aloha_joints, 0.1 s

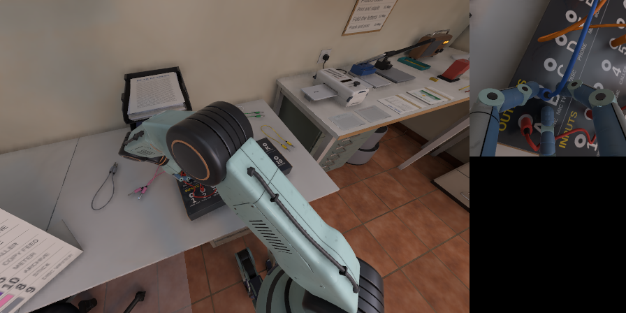R joints -37 39 79 -35 75 -131, 465 224 827, 6 -53 -85, -100 -8 -2, 30, tips 0 -21 147, 18 10 147, -24 13 148. Torso joints 150. Base. Camera 54 184 1394, 58 -21 -79, -34 -94 0
[-0.650, 0.683, 1.372, -0.613, 1.310, -2.283, 0.21, 0.000, -0.021, 0.147, 0.018, 0.010, 0.147, -0.024, 0.013, 0.148, 0.150, 0.000, 0.000, 0.000]

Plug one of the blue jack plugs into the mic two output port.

[-0.559, 0.563, 1.476, -0.415, 1.108, -2.446, 0.17, 0.000, -0.019, 0.146, 0.017, 0.010, 0.146, -0.019, 0.011, 0.147, 0.150, 0.000, 0.000, 0.000]
